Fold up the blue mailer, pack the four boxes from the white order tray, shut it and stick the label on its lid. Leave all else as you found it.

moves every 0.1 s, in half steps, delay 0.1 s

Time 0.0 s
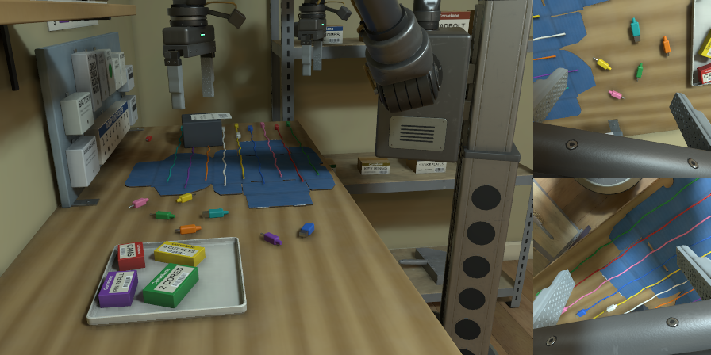C520 R530541564500600500468500405110e555461623 L468541466500600500469500405110e525468437

hold
B499500498
B497500491
B493500481
B490500471
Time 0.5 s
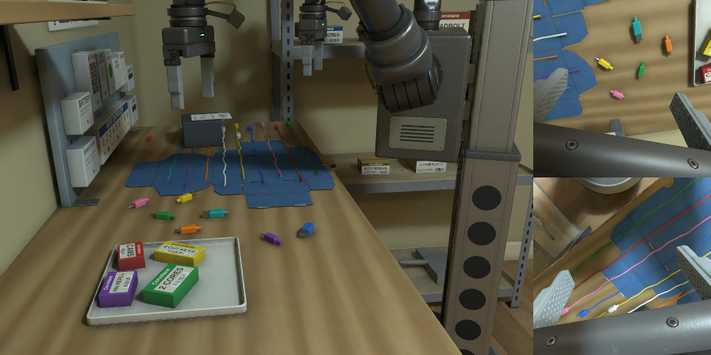C520 R531541564500600500467500406110e556461624 L468541467500600500467500405110e524468438

L502498504 B486500462
B484501453
R502500502 B480501444
L500498502 B478501437
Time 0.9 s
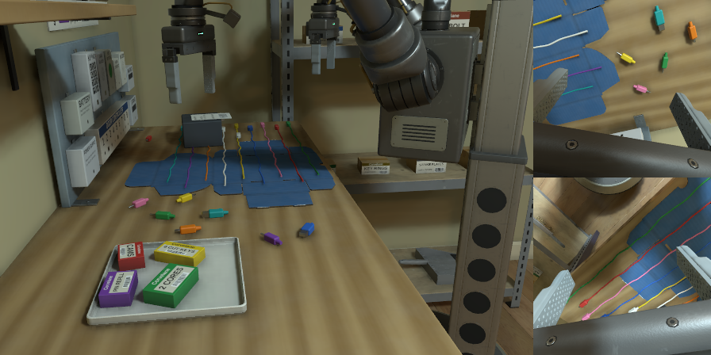C520 R539541571500600500457500410110e569461626 L465541482500600500457500410110e519468445

B475502432
B473502425
B472502422
B471502419
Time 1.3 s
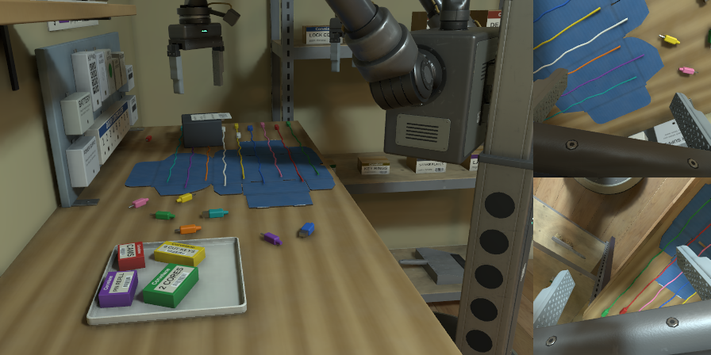C520 R556541580500600500440500420110e595461628 L466541507500600500440500420110e511468460

L500500500 B470503415
B469503413
B469503413
B469503415
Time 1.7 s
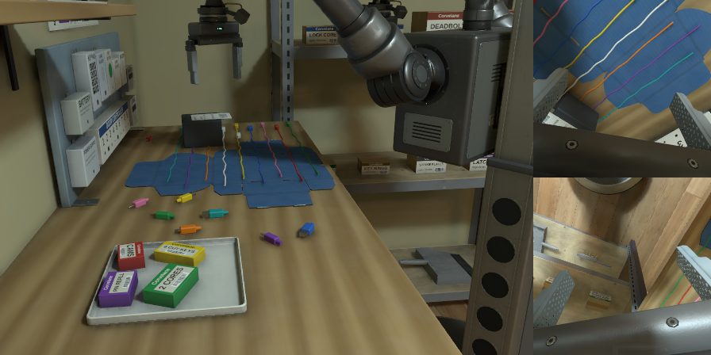C520 R578541585500600500422500437110e627461623 L473541538500600500422500437110e505468480

B469503417
B471502421
B473502425
B474502428
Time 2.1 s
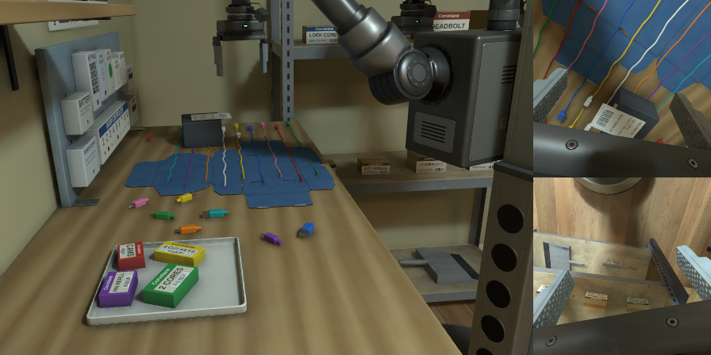C520 R600541585500600500410500457110e657461611 L487541563500600500410500457110e505468500

B476502433
B479502441
L500500497 B482501449
B485501458
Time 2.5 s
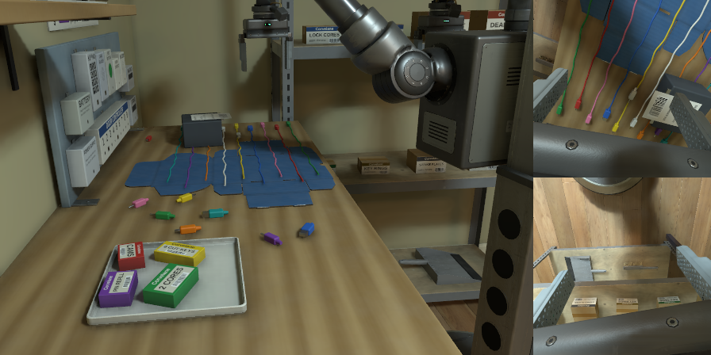C520 R619541581500600500403500477110e683461592 L503541583500600500403500476110e509468520

B488501466
B491501473
L498500499 B494501483
R497500501
